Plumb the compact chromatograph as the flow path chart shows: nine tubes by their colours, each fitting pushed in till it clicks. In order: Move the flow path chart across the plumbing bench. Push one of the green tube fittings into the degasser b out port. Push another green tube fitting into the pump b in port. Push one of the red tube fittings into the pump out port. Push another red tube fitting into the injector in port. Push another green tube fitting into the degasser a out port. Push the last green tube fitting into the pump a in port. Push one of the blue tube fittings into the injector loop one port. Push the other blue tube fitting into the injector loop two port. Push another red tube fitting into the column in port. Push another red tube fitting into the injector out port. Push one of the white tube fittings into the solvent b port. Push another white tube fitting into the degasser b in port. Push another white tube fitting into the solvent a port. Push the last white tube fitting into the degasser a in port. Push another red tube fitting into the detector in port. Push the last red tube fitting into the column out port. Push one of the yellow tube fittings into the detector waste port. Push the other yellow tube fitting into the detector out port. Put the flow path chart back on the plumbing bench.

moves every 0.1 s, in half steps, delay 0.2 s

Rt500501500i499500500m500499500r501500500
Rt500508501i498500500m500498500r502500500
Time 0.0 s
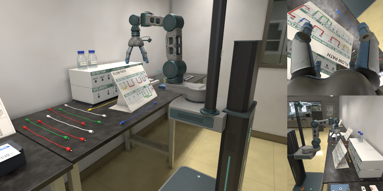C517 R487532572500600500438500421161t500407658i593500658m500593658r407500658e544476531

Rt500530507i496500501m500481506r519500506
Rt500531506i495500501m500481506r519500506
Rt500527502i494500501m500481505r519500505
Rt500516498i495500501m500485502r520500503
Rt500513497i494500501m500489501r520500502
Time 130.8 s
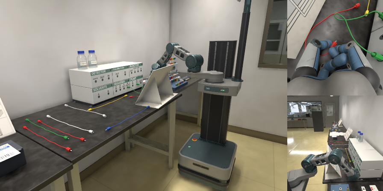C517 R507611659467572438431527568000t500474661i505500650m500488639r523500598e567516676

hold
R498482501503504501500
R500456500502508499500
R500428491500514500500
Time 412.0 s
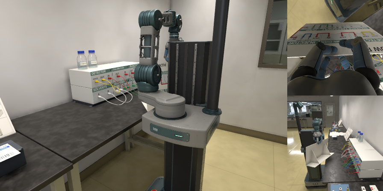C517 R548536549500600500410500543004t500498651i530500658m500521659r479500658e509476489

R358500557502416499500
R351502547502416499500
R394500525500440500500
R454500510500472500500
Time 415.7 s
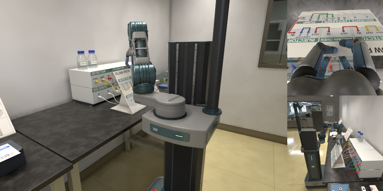C517 R482549583501600500402500481006t500499650i530500658m500523661r475500660e492487512

R482502518
hold
R497502504
R501502502
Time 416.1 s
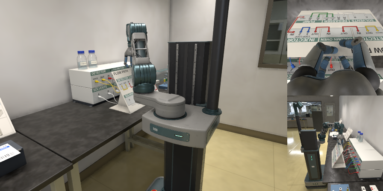C517 R479549585501600499402500481006t500499650i530500658m500524661r475500660e491488515

hold
hold
Rt500495504i505500500m500504500r495500500
Rt500486507i508500501m500506500r494500500
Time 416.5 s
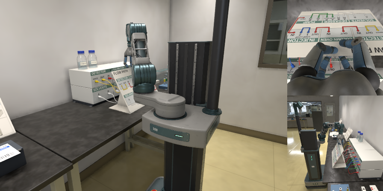C517 R479549585500600499402500481006t500499650i530500658m500524661r475500660e491488515

Rt500494500i510500503m500510503r490500503
Rt500492501i510500502m500510502r490500502
Rt500490502i509500501r491500501
Rt500487505i507500500m500504499r496500499
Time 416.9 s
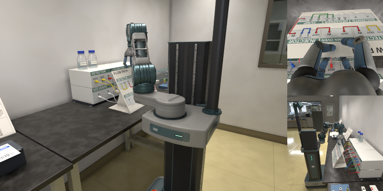C517 R479549586500600500402500481023t500491652i540500660m500532663r466500662e492488515

Rt500487504i507500500m500504499r496500499
Rt500487503i507500500m500504499r496500499
Rt500488503i507500500m500504499r496500499
Rt500488502i507500500m500504499r495500499
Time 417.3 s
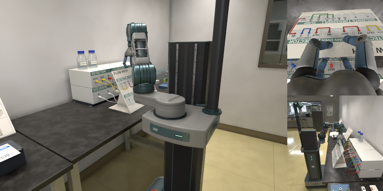C517 R479549586500600500402500481045t500474658i549500660m500538662r460500661e492488514

Rt500488501i507500499m500504499r495500499
Rt500489500i507500499m500504499r494500499
Rt500489500i507500499m500505499r493500500
R498498501t500488500i507500499m500506500r493500500
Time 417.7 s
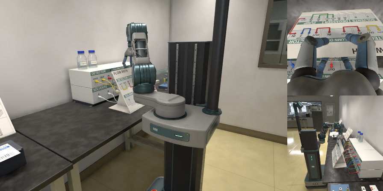C517 R479549586500600500402500481065t500458660i557500659m500543661r454500660e492488514

R496490506t500488500i507500499m500507500r492500500
R491478514t500488500i507500499m500507500r493500500
R485464519t500489498m500506499r493500499
R480454522t500490498m500506499r494500499
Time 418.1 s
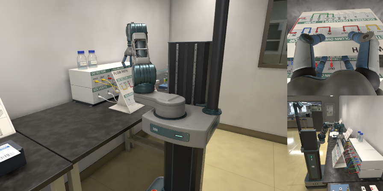C517 R478547587500600500402500481087t500444660i565500658m500550660r445500660e492489516

R479450520t500492498m500507499r494500499
R479450515m500507499r493500499
R481452507m500507499r493500499
R485462501t500499500m500507499r494500499
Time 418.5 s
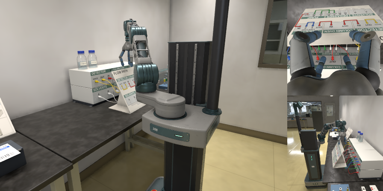C517 R473536591500600500402500481106t500433658i568500658m500558659r438500659e491494524

R490474498m500508499r496500499
R495486498m500507499
R497494499
hold
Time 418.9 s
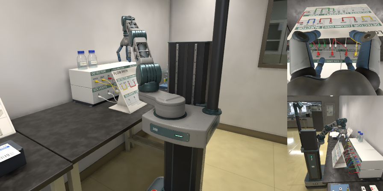C517 R471530591500600500402500481116t500432658i568500658m500566658r432500658e491497529

hold
hold
hold
hold
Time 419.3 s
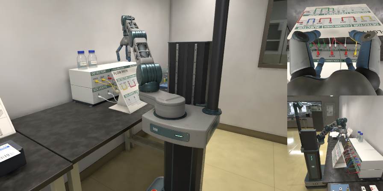C517 R471530591500600500402500481118t500432658i568500658m500568658r432500658e491497529

hold
hold
hold
hold
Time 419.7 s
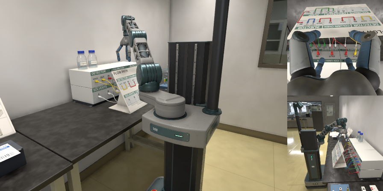C517 R471530591500600500402500481118t500432658i568500658m500568658r432500658e491497529

done
